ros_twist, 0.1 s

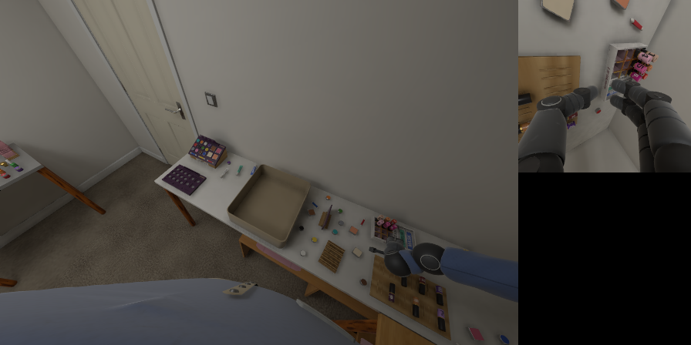R 561 -483 115, 54 -39 -75, 82 1 58, 20, tips 0 -22 177, 15 21 178, -15 21 178. Base. Camera 128 16 968, 61 22 -76, 33 -95 -1

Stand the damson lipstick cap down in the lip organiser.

twist: {linear: {x: -0.070, y: -0.007, z: -0.010}, angular: {x: 0.31, y: -0.33, z: -0.30}}
gripper: {position: 0.020}
thumb: {thumb_x: 0.000, thumb_y: 0.000, thumb_z: 0.000}
index: {index_x: 0.000, index_y: 0.000, index_z: 0.000}
middle: {middle_x: 0.000, middle_y: 0.000, middle_z: 0.000}
cmd_vel: {linear: {x: 0.000, y: 0.000}, angular: {z: 0.00}}
